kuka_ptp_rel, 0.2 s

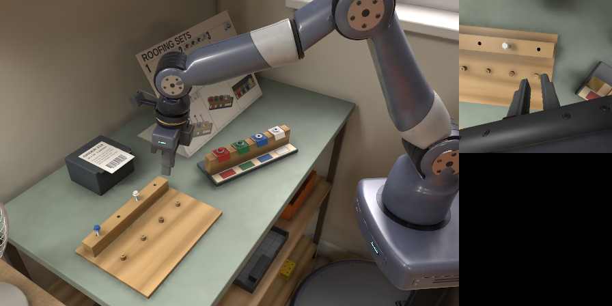R joints 5 43 65 -1 63 10, 625 -58 121, 14 -4 -99, -25 -97 0, 19. Torso joints 455. Base. Camera 554 616 672, -8 -79 -61, -100 9 1

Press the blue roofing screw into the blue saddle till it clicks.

PTP_REL {A1 -2.41, A2 3.87, A3 -6.70, A4 0.72, A5 1.68, A6 -5.66}
